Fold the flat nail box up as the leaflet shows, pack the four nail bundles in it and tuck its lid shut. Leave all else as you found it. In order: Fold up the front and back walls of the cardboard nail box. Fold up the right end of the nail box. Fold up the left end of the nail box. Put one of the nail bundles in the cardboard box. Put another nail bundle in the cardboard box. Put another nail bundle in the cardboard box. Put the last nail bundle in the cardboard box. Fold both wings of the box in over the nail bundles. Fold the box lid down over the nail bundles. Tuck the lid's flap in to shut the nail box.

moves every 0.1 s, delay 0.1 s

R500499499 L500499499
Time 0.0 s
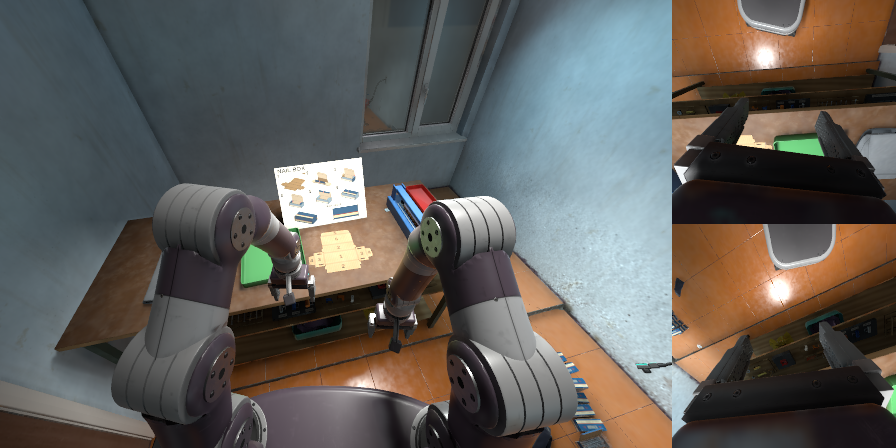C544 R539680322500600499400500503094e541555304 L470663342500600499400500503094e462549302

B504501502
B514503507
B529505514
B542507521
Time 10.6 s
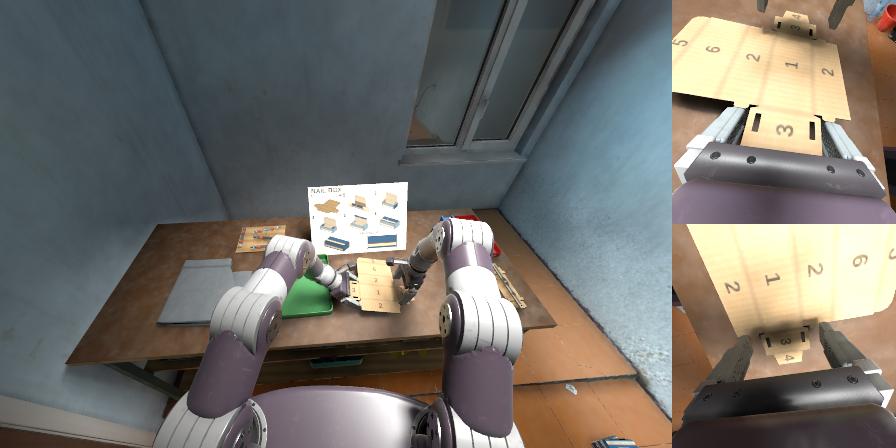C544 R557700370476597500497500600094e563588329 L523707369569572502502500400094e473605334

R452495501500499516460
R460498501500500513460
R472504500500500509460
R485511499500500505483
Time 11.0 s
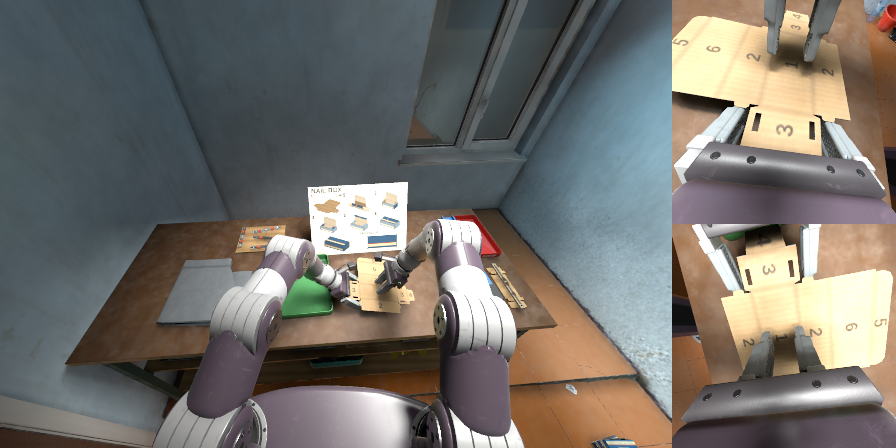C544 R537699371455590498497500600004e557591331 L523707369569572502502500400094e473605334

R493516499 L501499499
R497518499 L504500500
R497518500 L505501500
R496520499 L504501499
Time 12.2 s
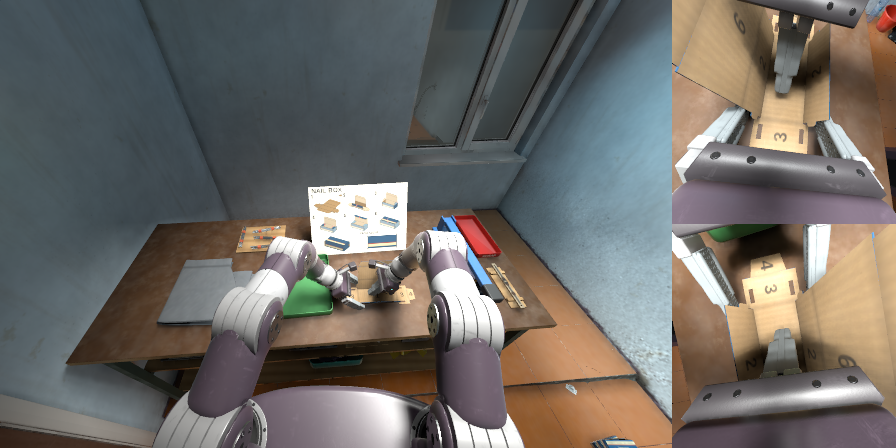C544 R534709371453588499497500600000e557600333 L524708370570572502503500400085e474607334

L504495499501500500496
L505496499501501500490
hold
L505498498501501500490
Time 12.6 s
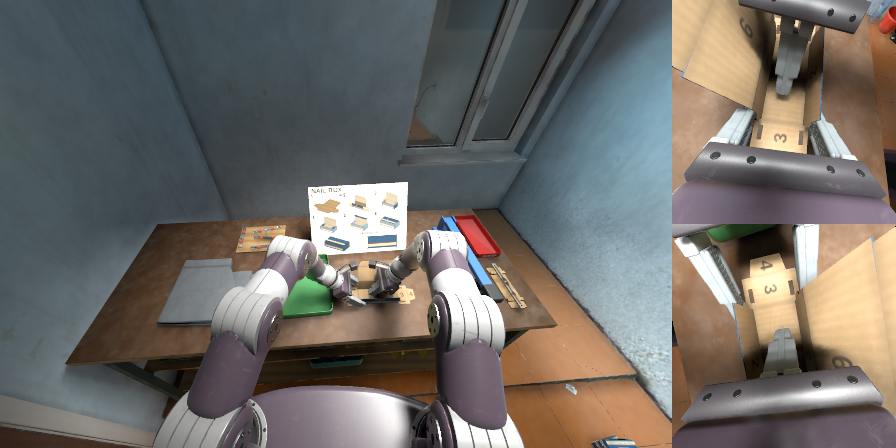C544 R534709371453588499497500600000e557600333 L524707369569572503504500400075e475606334

L505499498501501499490
R497500495502500501500 L505499498501501499496
R497494487506499501500 L504500498
R507488484506499498500
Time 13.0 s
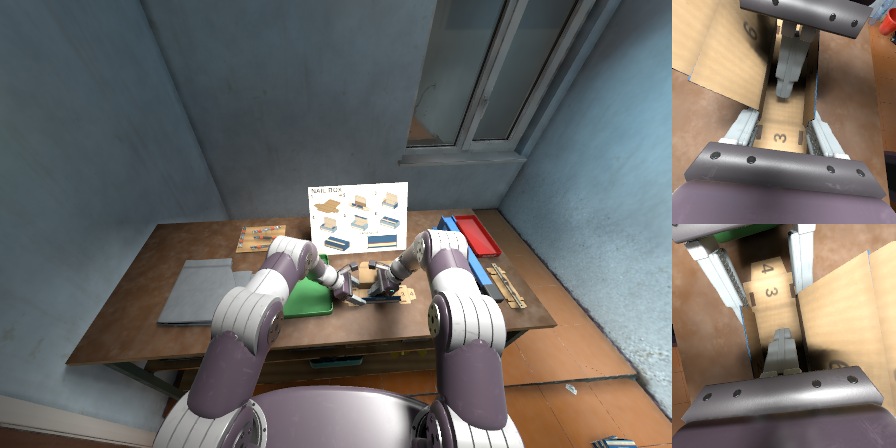C544 R534709370453588501497498600000e557599332 L525707369570572503504500400063e475606333

R523483491504500492500
R536486498501501487500
R542492501500501484500
R546497501500501482500
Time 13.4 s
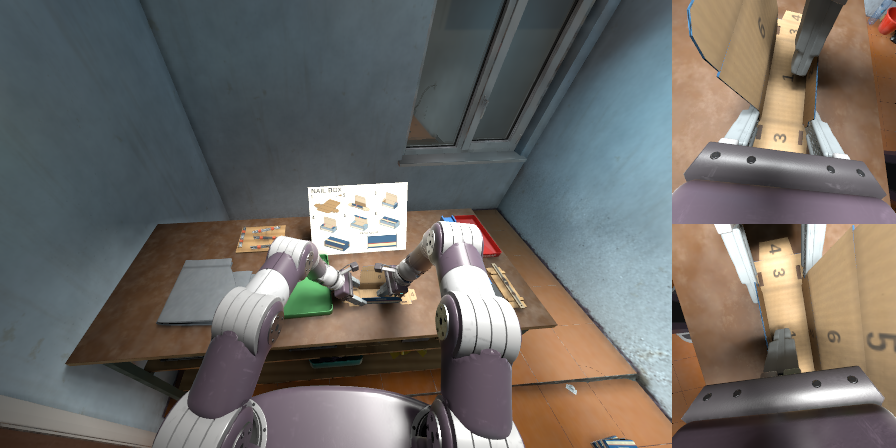C544 R546703367467594506497493600000e560588329 L526707369570571503504500400063e475606333

R547500501500501480500
R548501504498501480500
R549502508495501481500
R541501508495501485540
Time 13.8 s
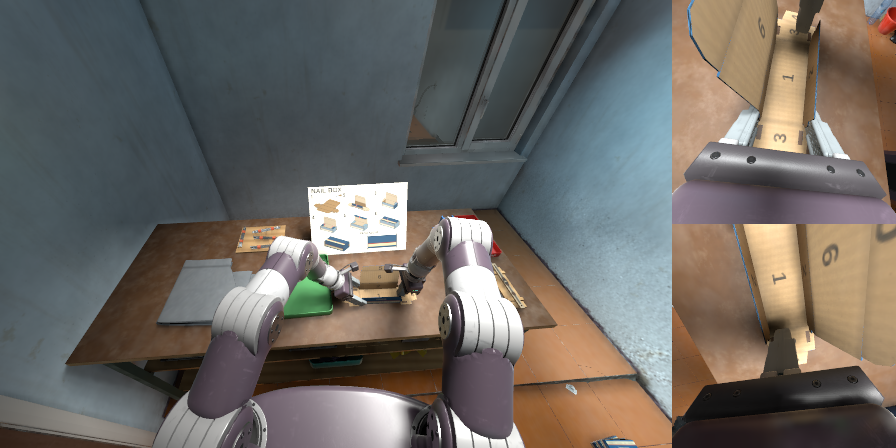C544 R566704369492600502496497600000e562588329 L526707369570571503504500400063e475606333

R522500505497501491540
R507499501499500496540
R501498499500500499540
R500498499500500499540
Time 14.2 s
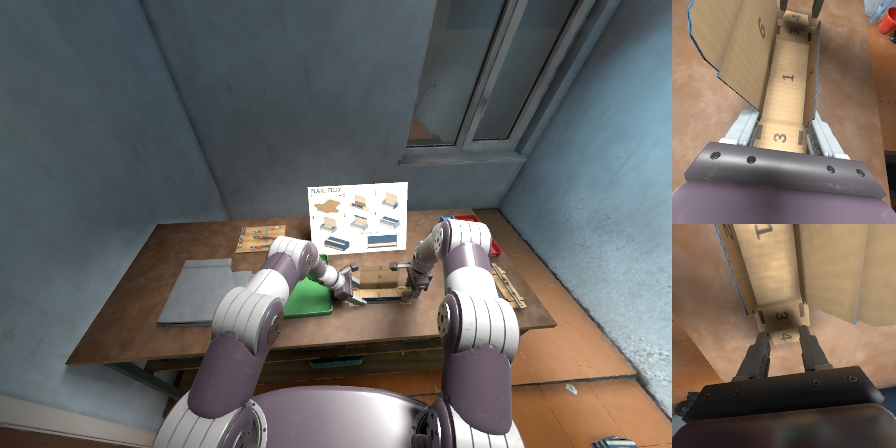C544 R571704370499600500496500600072e563590330 L526707369570571503504500400063e475606333

R500499500500500499522
hold
hold
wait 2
R502507499
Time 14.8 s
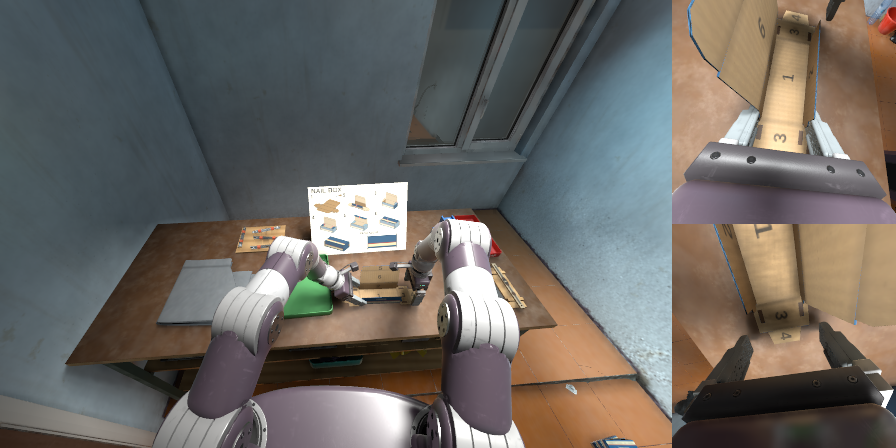C544 R571704370500600500496500600094e563590330 L525707369570571503504500400063e475606333

R504514499500499500500
R503516499
R501511499
R500506499
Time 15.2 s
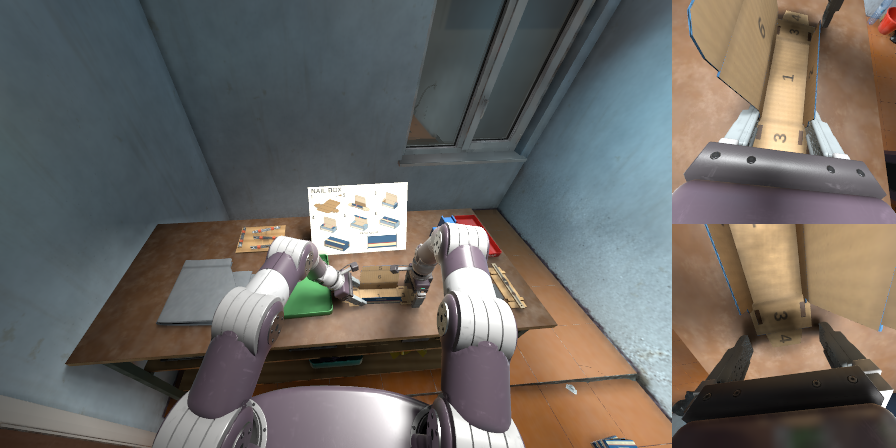C544 R572710370500600499495501600094e564595331 L525707369570571503504501400063e475606333

R500502499501500500481
hold
hold
hold
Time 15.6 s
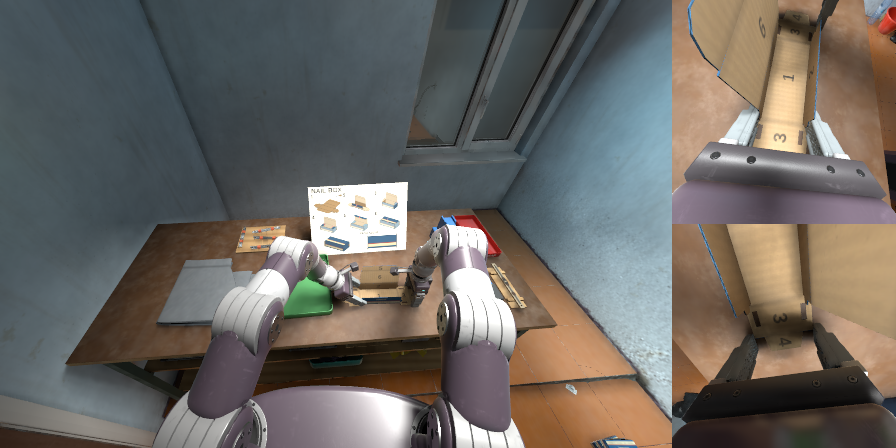C544 R573711370500600500495500600077e564595332 L526707369570571503504501400063e475606333

R499499500500500499500
R498496500500500494500
R497492500501500489500
R496489499501500490500
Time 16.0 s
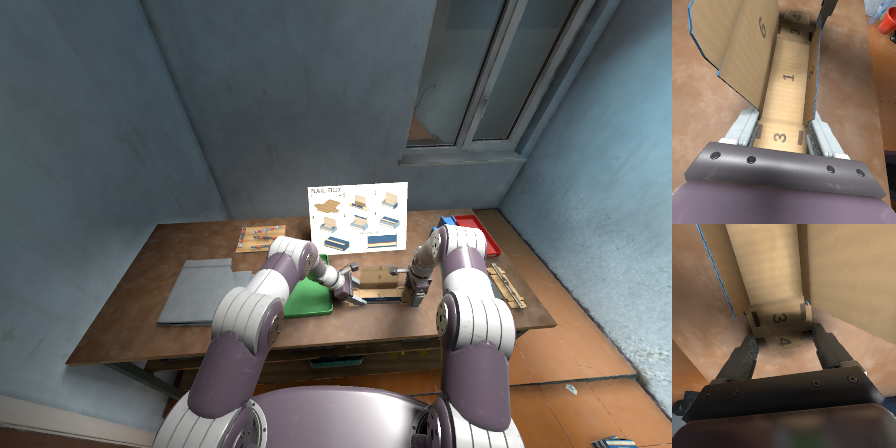C544 R572710370505600500495500600077e561594331 L525707369570572503504501400063e475606333

R495489499500500494500 L500499499500500500500
R494490498500500503500
R494491498499500511500
R493492498499500515500
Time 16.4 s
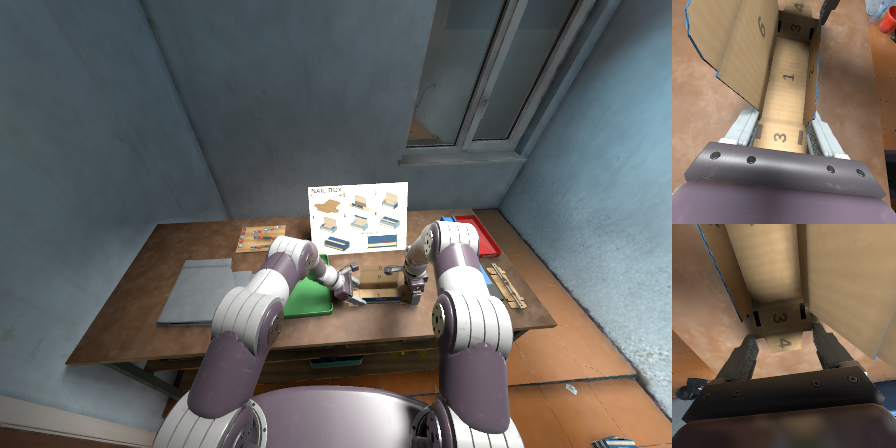C544 R572707370511599501495500600077e559591331 L525707369569572503504500400063e475606333

R492492499499500517500
R490493498499500518500
R489494498499500519500
R488496498500500519500
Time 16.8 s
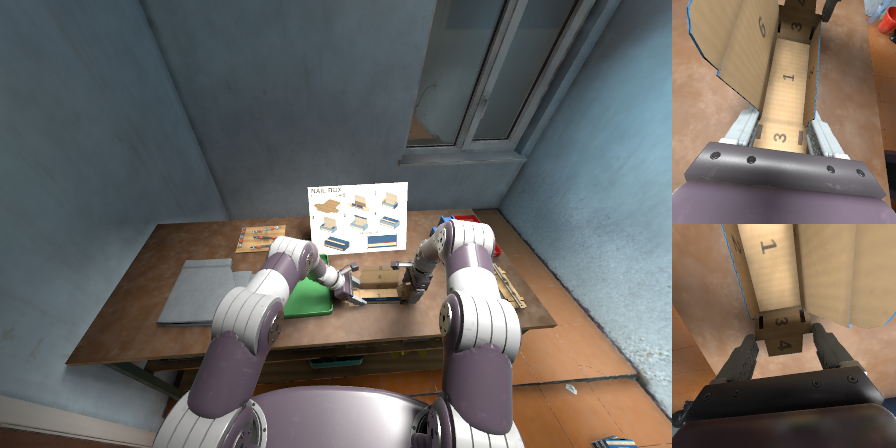C544 R568703370485599499495501600077e567591330 L525707369570572503503500400063e475606333

R487497499500500518500
R486498499500500515500
R487499499500500513500
R488500498500500508500
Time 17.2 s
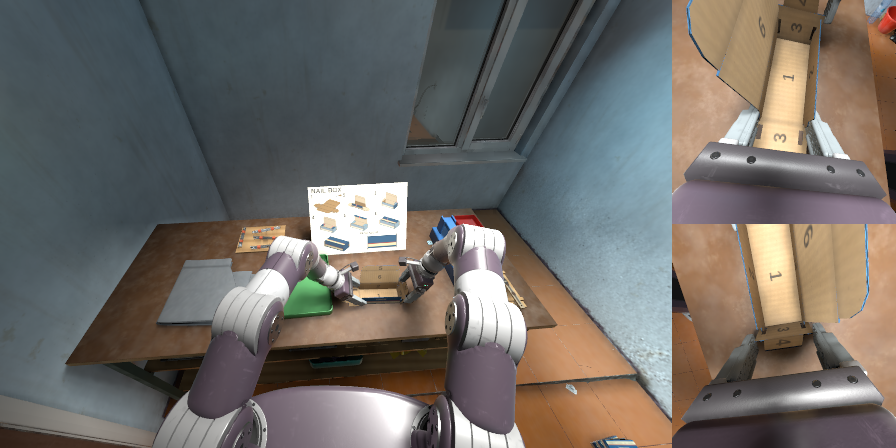C544 R563702370464593498495500600077e571593329 L525707369570572503503500400063e475606333

R490501498
R491501498499500500500
R491501498
hold
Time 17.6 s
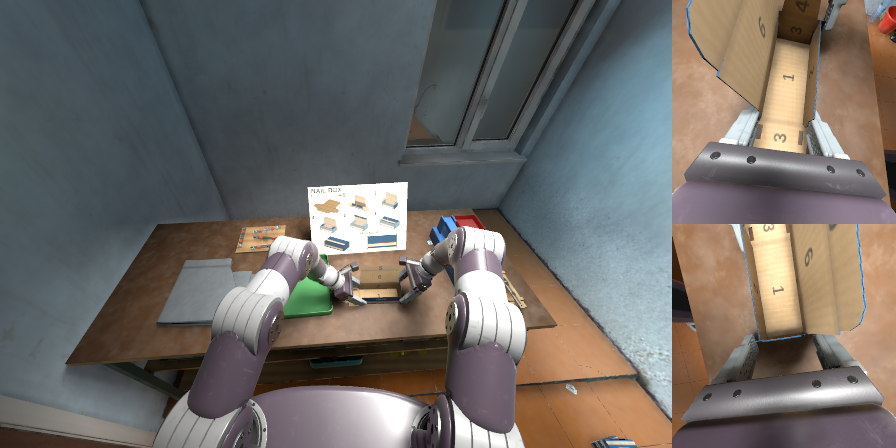C544 R560702370458591498495500600077e571595330 L525707369569572503503500400063e475606333

hold
hold
L497499499500500507531
L491499499499500514500
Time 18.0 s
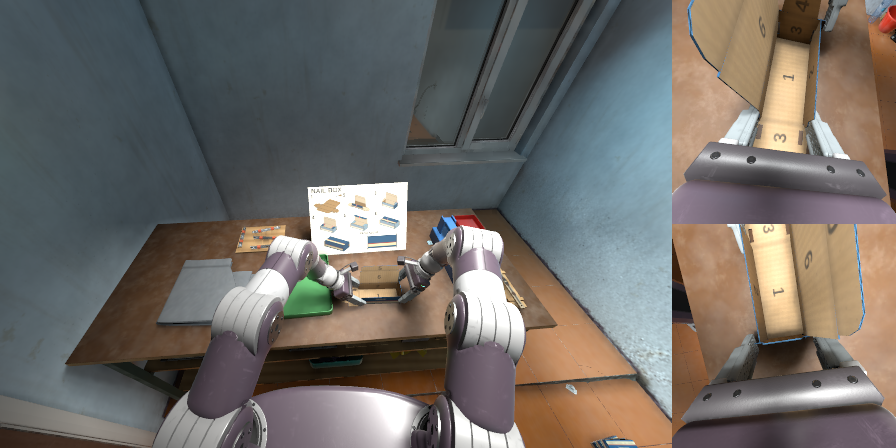C544 R559702370458591498496500600077e571594330 L525707369569573503504500400065e475605333

L487499498499500518500
L486499498500500518500
L487499499500500518500
L487498499500500518500
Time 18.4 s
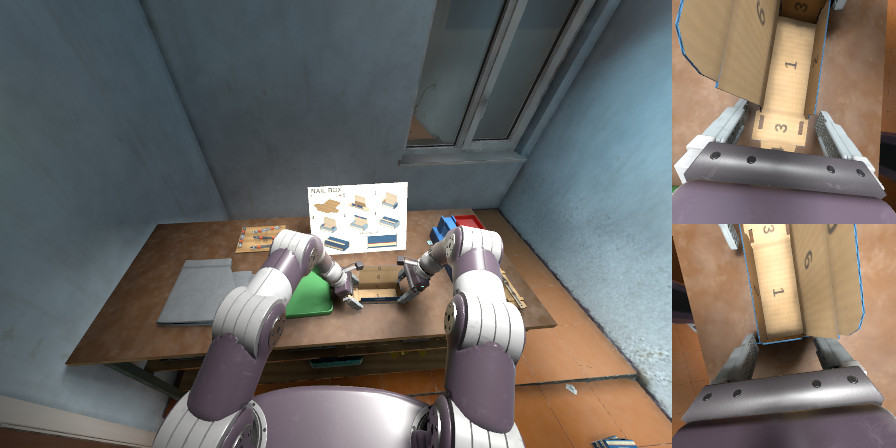C544 R558702370457590498495500600077e570595330 L521707368552586502503500400094e478599332

L486498498499500519500
L486498499499500519500
L486499499500500519500
L486499498500500518500
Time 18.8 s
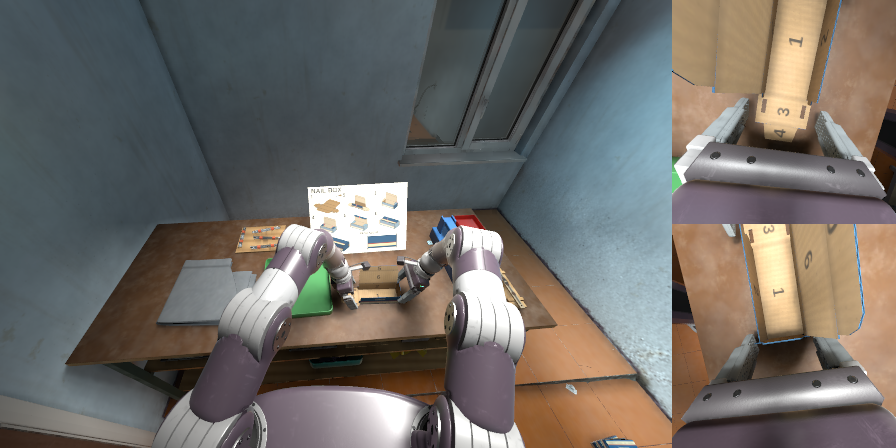C544 R558702370457590498495500600077e570595330 L515707368528596501503500400094e483595331

L488499498500500518500
L490501499500500516500
L492506500500500511500
L494510500
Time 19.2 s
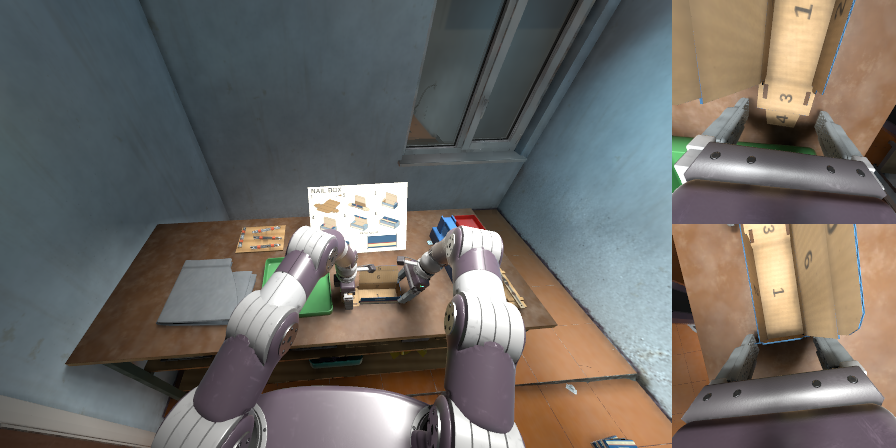C544 R558702370457590498495500600077e570595330 L511707368502600500503500400094e489596329

L496509499
L498504498500500500481
L499501499
hold
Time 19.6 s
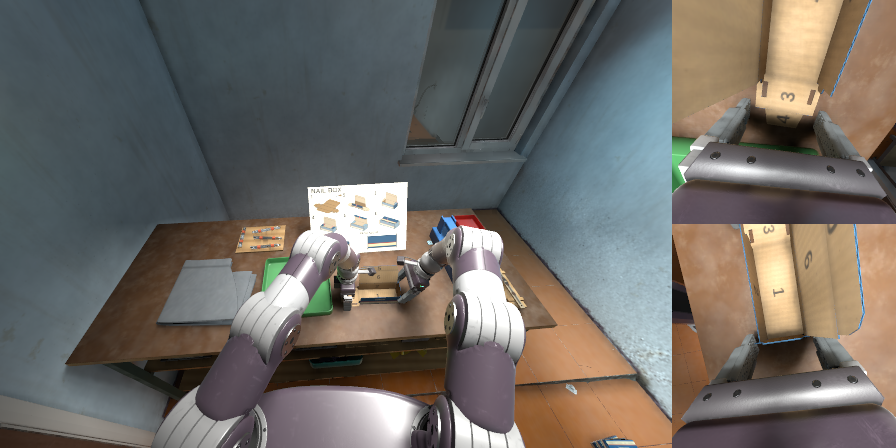C544 R558702370457590498495500600077e570595330 L510710368500600500503500400077e490598329

hold
L499499500
L500496500500500505500
L502492500500500510500
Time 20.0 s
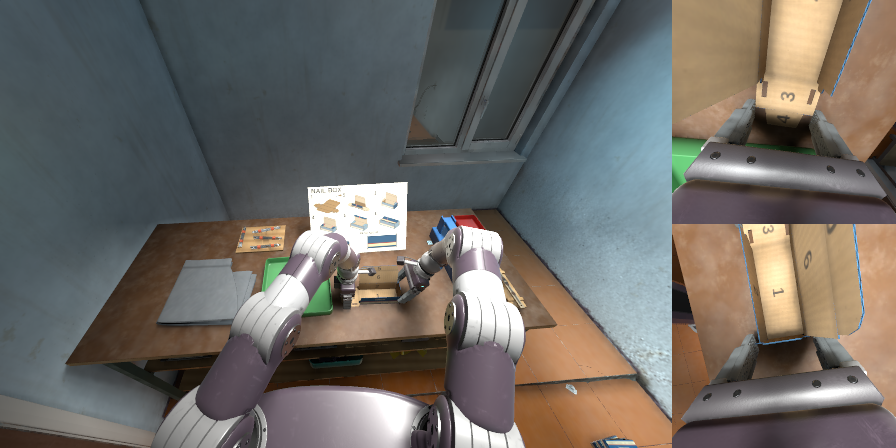C544 R558702370457590498496500600077e570595330 L510710368499600500503500400077e490598329

L503490500501500510500
L503489499501500506500
R498500498 L504490499501500497500
L505491499500500489500
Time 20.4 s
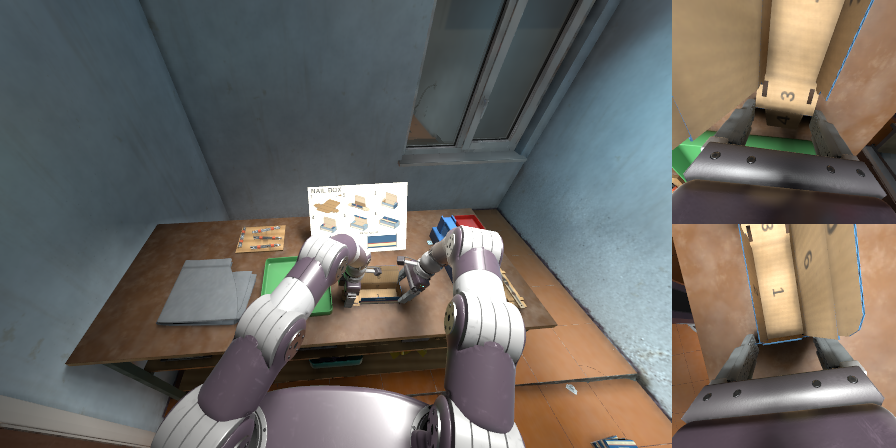C544 R558702370458591498496500600077e570594330 L510707368487599500503500400077e493599327

L506492500500500485500
L507492500501500483500
L509493500501500482497
L509493500501500481500
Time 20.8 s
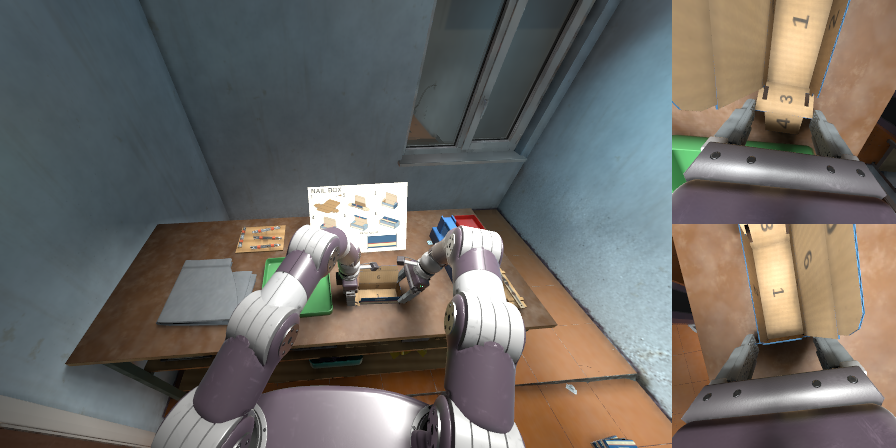C544 R558702370457590498496500600077e570595330 L513704368509600500503500400077e489593328

L510495500501500481500
L511496500501500483500
L512498500500500485500
L511499500500500487500
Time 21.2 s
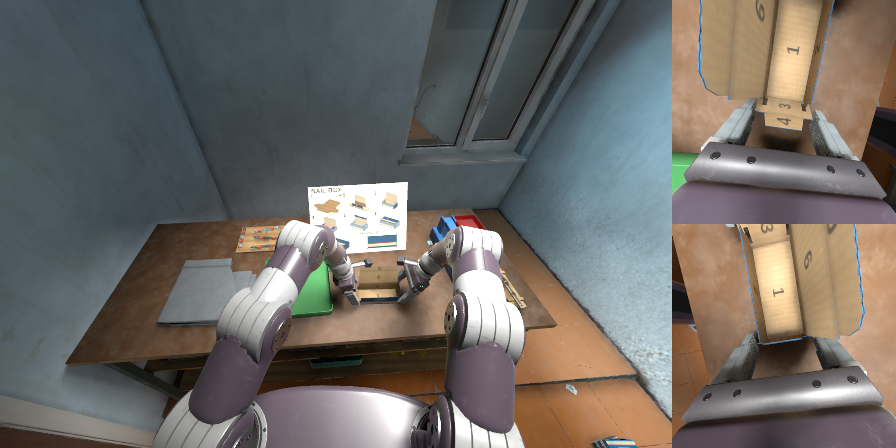C544 R558702370458591498496500600077e571595330 L518702368533594501502500400077e484591330

L509500500500499492500
L506500500
L506500500500500499500
L505500500
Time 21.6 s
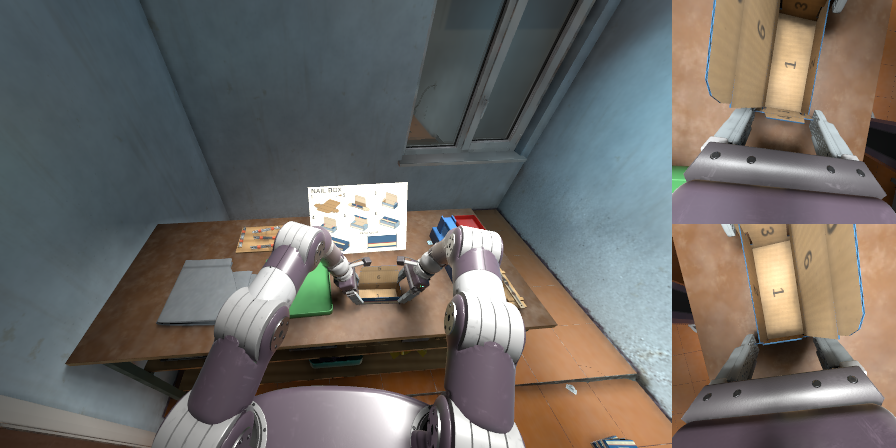C544 R558702370458591498496500600077e571595330 L522702369542591501503500400077e482593330

hold
hold
L501500499
hold
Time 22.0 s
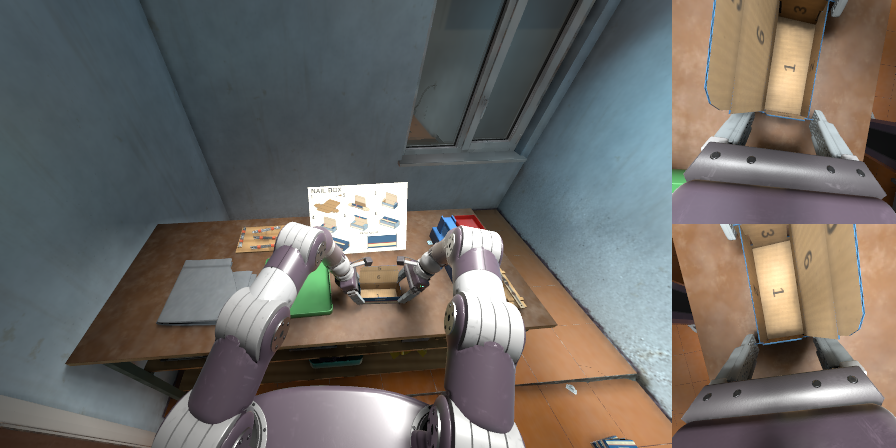C544 R558702370458591498496500600077e570595330 L522702369542591501503500400077e482593330

hold
R499500499500499500511 L501500499500500499511
hold
L500501499
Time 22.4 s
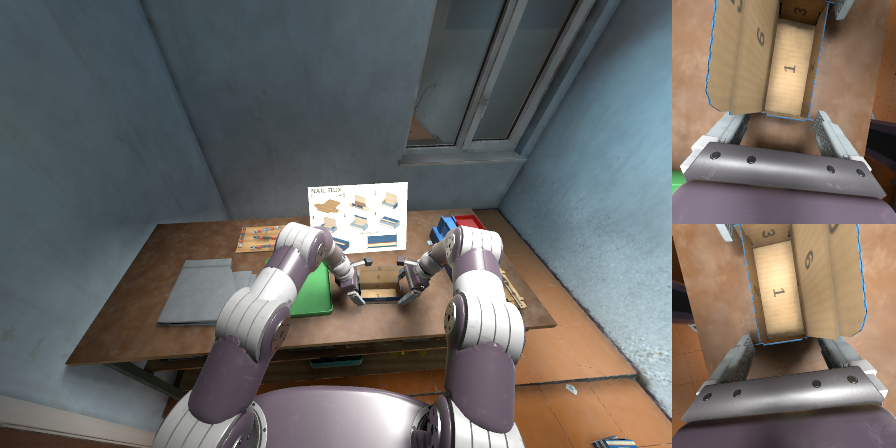C544 R558703369458591498495500600088e570595330 L523702369543590501503500400088e482593330

R499499499
R500497498 L497498498
R508490498 L488489498
R516482498 L478480497500499501500
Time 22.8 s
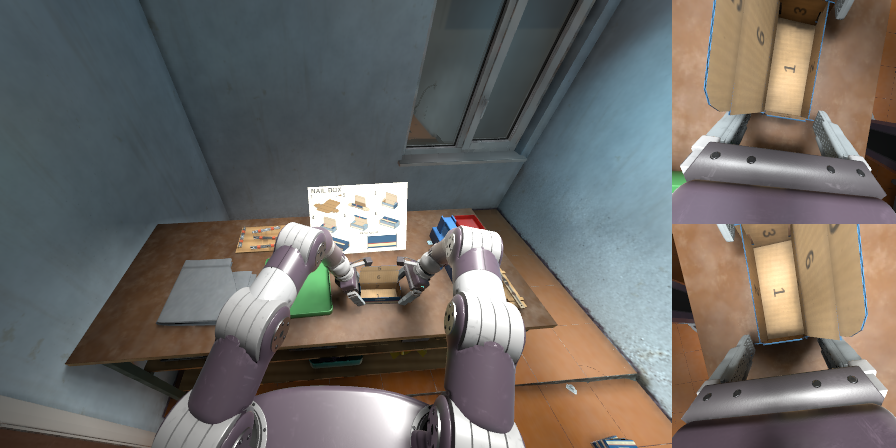C544 R559701369458590498495500600088e571594329 L521701368543590501503500400088e481592330

R519475497 L474477498500499505500
R518471495500501500500 L474479500500500509500
R516466495 L473482504500501513500
R513466495 L471485509499500516460
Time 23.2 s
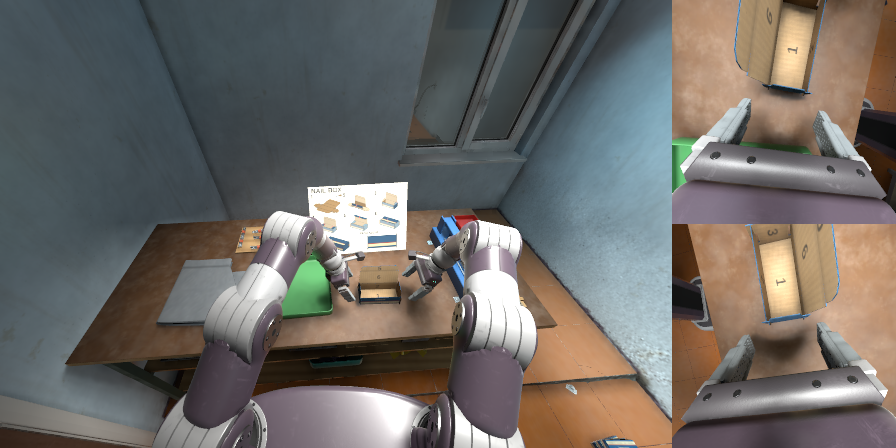C544 R567692368457590499496500600088e574588327 L512693369535594502503500400088e478584329

R507477496 L467489514499500518460
L463492519500500518460
R499498499 L460494523500500517475
L460494524500499516500
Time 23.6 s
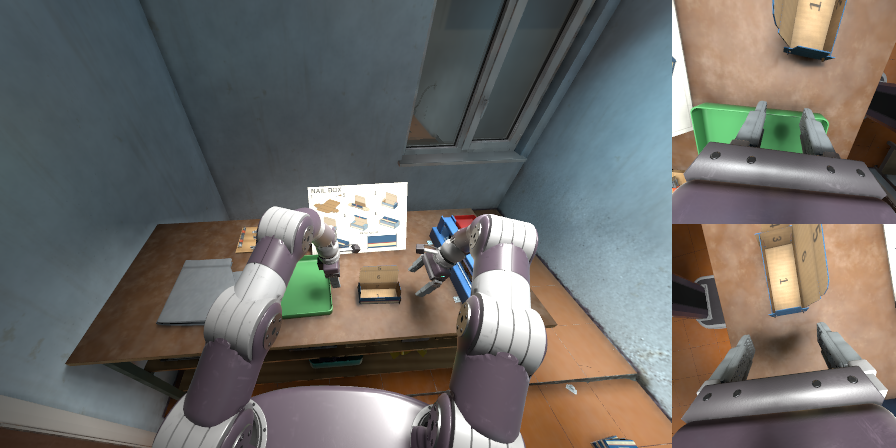C544 R569684367457590498496500600088e576582323 L496689376510600500503500400034e476582329

L473496516500500511500
L489498505
R499499498500501500500
hold
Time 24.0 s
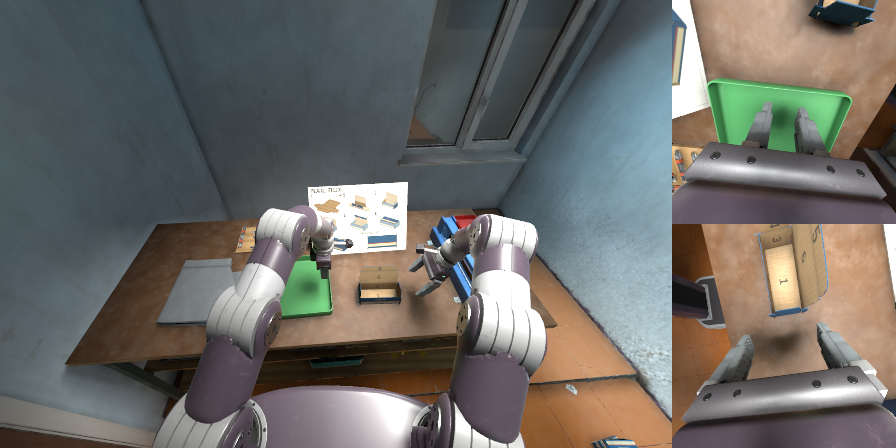C544 R570684367457590498496500600088e576581323 L490688380500600500503500400033e475584330

hold
hold
L498499500
L498499499500499500500
B500500499
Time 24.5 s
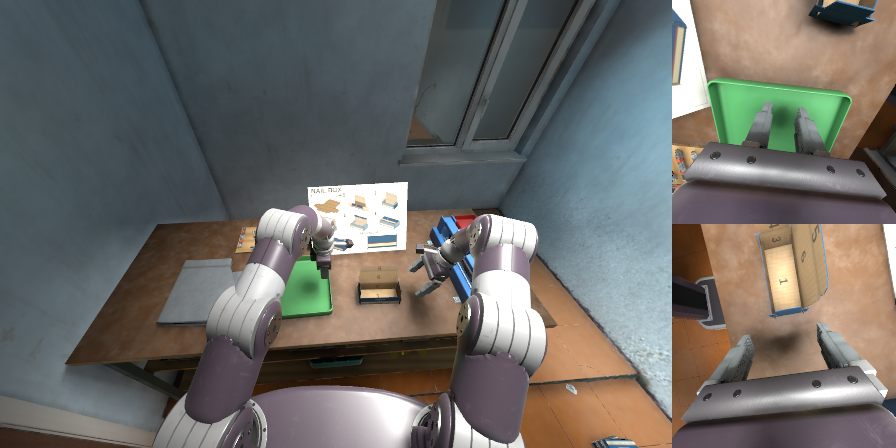C544 R569684367457590499497500600088e576581323 L490688381500600500503500400033e475584330

L498499499 B499501498
L497499500 B499501497
B499501496
L496499499500499500500 B499501496
